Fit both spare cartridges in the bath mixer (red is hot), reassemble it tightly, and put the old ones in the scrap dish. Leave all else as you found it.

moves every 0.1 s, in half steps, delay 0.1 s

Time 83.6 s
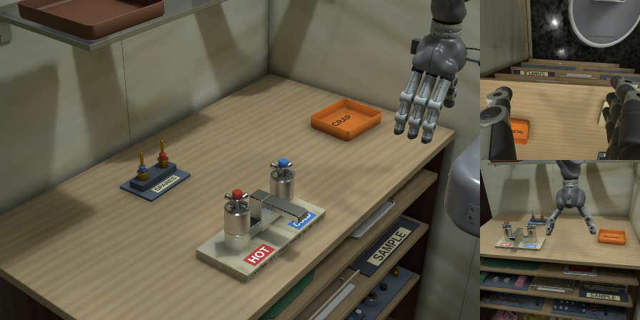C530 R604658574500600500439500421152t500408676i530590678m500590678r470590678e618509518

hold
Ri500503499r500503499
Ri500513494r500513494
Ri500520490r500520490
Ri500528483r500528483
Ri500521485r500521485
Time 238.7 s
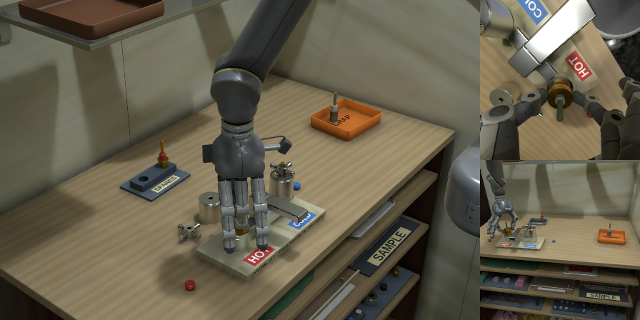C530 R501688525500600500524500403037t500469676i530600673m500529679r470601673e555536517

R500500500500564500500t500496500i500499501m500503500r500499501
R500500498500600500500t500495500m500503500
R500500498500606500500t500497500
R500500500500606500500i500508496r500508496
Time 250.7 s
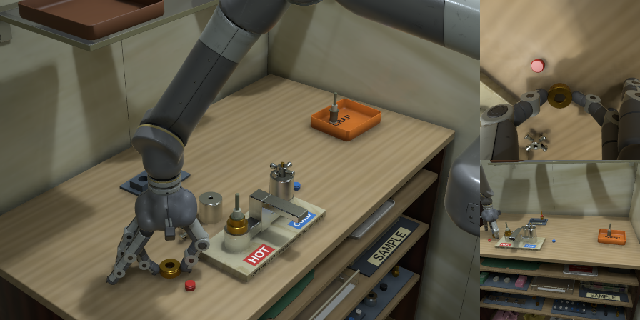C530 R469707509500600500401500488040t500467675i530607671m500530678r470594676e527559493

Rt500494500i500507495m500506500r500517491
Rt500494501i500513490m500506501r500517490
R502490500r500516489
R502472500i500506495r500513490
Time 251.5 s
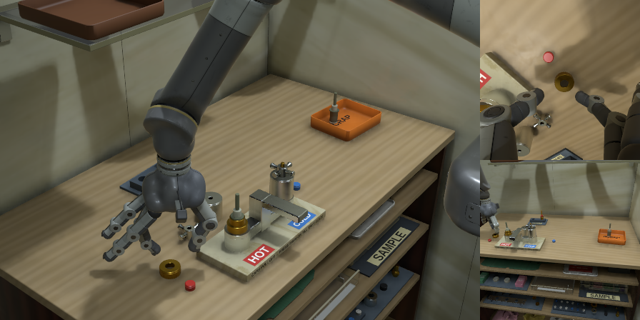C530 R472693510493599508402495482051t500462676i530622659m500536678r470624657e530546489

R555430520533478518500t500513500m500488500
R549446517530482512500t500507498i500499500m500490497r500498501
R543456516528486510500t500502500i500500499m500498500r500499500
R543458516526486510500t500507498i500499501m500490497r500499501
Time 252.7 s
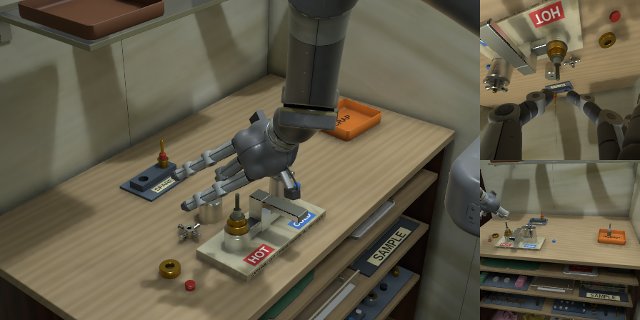C530 R502668523461577550416492447021t500477676i530624657m500521678r470621660e535531434

hold
Rr500503497
hold
R500508500
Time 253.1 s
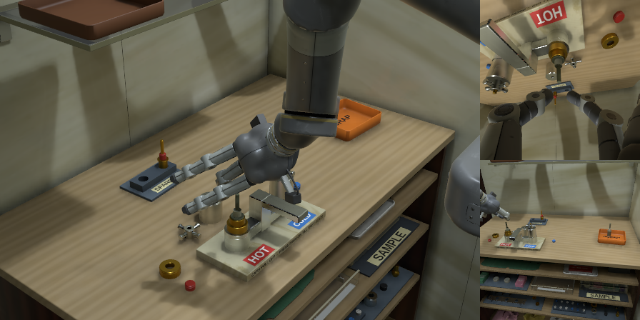C530 R502669523461576552416493447022t500476676i530624657m500521678r470625657e534534432

R500522500
R500540500
R500554500
R500556500
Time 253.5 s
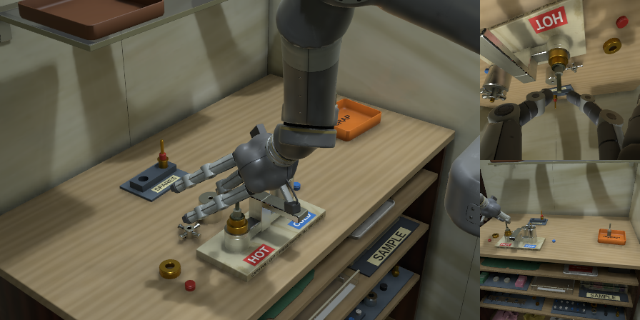C530 R502675523461576552416493447022t500476676i530624657m500521678r470625656e531539432

R502548500
R500532500
R500518500
R500510500t500505500m500495500
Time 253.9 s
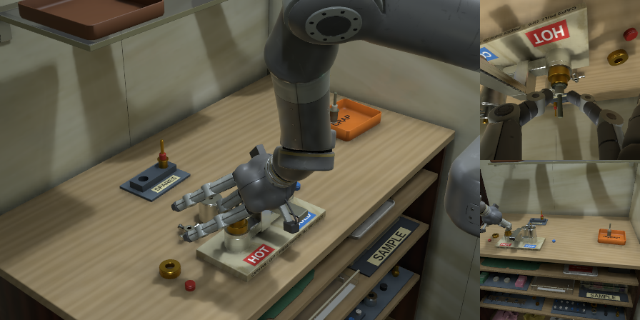C530 R502684523461576552416493447022t500476676i530624657m500521678r470625656e526550431

hold
R500502500t500505500m500494500
Rt500505500m500494500
Rt500501499m500498499
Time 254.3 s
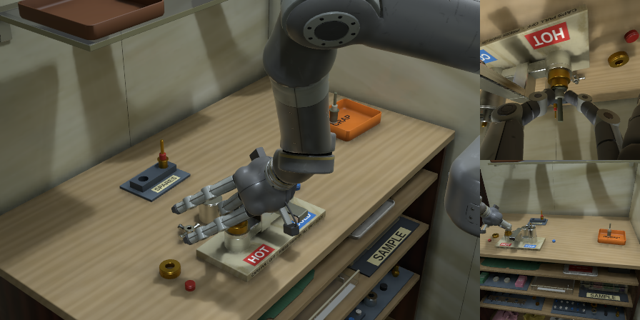C530 R502685523461576552416493447013t500480676i530624657m500517679r470625656e526551432

Rt500513494i500498502m500480490r500496503
Rt500526487i500495504m500462477r500493506
Rt500535480i500492507m500451466r500493506
Rt500534481i500492506m500452467r500492506
R500496500i500492506r500492506
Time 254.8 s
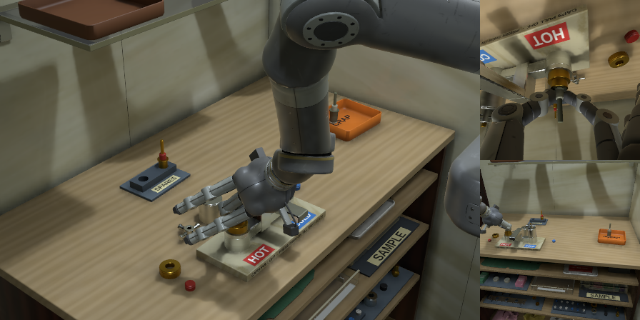C530 R502685523461576552416493447009t500482675i530620661m500514677r470619661e525551432

R500492500i500492506r500492506
R502488500i500492505r500492505
R502484500i500492505r500492505
R502480500i500494504r500492505
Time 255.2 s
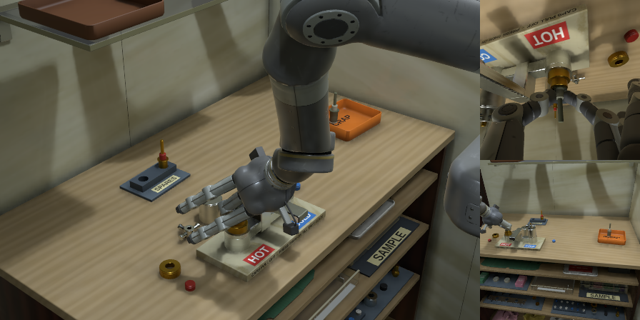C530 R502684523461576551416493447008t500483675i530608670m500515677r470608669e526550432

R500476500t500532482i500493504r500492505
R502466498r500492504
R502458498i500497501
R507444507i500497501r500496502
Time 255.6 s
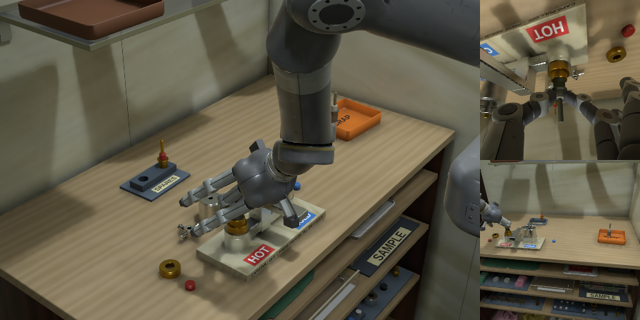C530 R502680523461576551416493447008t500483675i530601674m500514677r470600674e528546432

R516426524500502500500i500497501r500497501
R529428546498504500500i500496502
R540452571498506500500i500496502
R549474588500506500500
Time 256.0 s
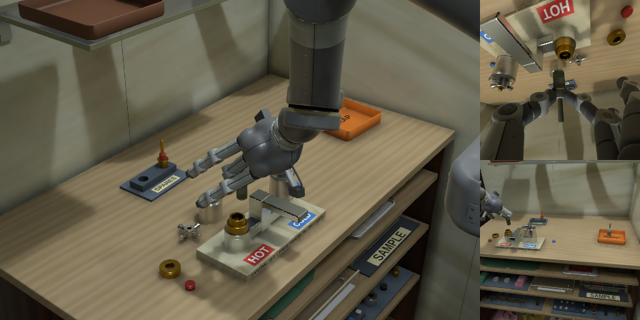C530 R507665531462577552415493448008t500483675i530597675m500515677r470595676e535529442

R549486592500506500500e497492579
R551492592500506500500
R551498592500506500500
R553504591500508500500
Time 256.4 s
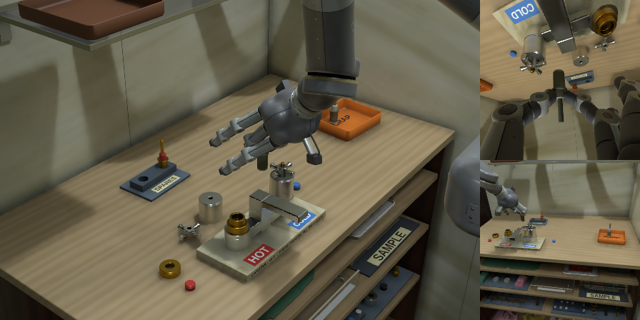C530 R516662548464577553413493452008t500483675i530595676m500515677r470595676e534528456

R553508591500508500500
R551510592500506500500
R551512590500508500500
R551514590500508500500
